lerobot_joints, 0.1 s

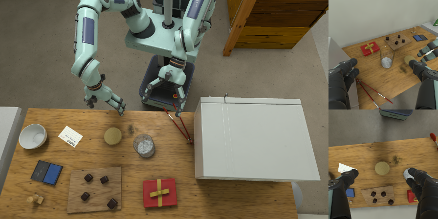R joints -19 46 2 54 -50 93 -102, 736 -84 1135, 15 2 -99, -11 99 1, 133, tips 0 -79 177, 15 77 178, -15 77 178. L joints -70 16 -65 114 -10 12 89, 675 181 1209, 77 -11 -63, -12 -99 3, 137, tips 0 81 176, 15 -79 178, -15 -79 178. Torso joints 520. Camera 978 298 1975, -35 -12 -93, -29 96 -2
{"right_j1.pos": -18.7, "right_j2.pos": 46.5, "right_j3.pos": 1.5, "right_j4.pos": 54.4, "right_j5.pos": -49.9, "right_j6.pos": 93.1, "right_j7.pos": -101.5, "right_grip.pos": 87, "right_thumb_x.pos": 0.0, "right_thumb_y.pos": -78.7, "right_thumb_z.pos": 176.9, "right_index_x.pos": 15.2, "right_index_y.pos": 76.7, "right_index_z.pos": 178.2, "right_middle_x.pos": -15.2, "right_middle_y.pos": 76.7, "right_middle_z.pos": 178.2, "left_j1.pos": -69.8, "left_j2.pos": 15.9, "left_j3.pos": -65.2, "left_j4.pos": 113.9, "left_j5.pos": -9.5, "left_j6.pos": 12.3, "left_j7.pos": 89.3, "left_grip.pos": 90, "left_thumb_x.pos": 0.0, "left_thumb_y.pos": 80.5, "left_thumb_z.pos": 176.5, "left_index_x.pos": 15.2, "left_index_y.pos": -79.1, "left_index_z.pos": 178.1, "left_middle_x.pos": -15.2, "left_middle_y.pos": -79.1, "left_middle_z.pos": 178.1, "t1.pos": 519.5}

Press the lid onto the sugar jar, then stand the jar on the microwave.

{"right_j1.pos": -17.5, "right_j2.pos": 49.0, "right_j3.pos": 2.0, "right_j4.pos": 53.5, "right_j5.pos": -49.2, "right_j6.pos": 89.4, "right_j7.pos": -100.6, "right_grip.pos": 88, "right_thumb_x.pos": 0.0, "right_thumb_y.pos": -78.8, "right_thumb_z.pos": 176.8, "right_index_x.pos": 15.2, "right_index_y.pos": 77.2, "right_index_z.pos": 178.1, "right_middle_x.pos": -15.2, "right_middle_y.pos": 77.2, "right_middle_z.pos": 178.1, "left_j1.pos": -57.5, "left_j2.pos": 17.8, "left_j3.pos": -53.7, "left_j4.pos": 118.8, "left_j5.pos": -4.1, "left_j6.pos": -4.6, "left_j7.pos": 91.4, "left_grip.pos": 90, "left_thumb_x.pos": 0.0, "left_thumb_y.pos": 80.2, "left_thumb_z.pos": 176.9, "left_index_x.pos": 15.2, "left_index_y.pos": -79.2, "left_index_z.pos": 177.6, "left_middle_x.pos": -15.2, "left_middle_y.pos": -79.2, "left_middle_z.pos": 177.7, "t1.pos": 519.5}
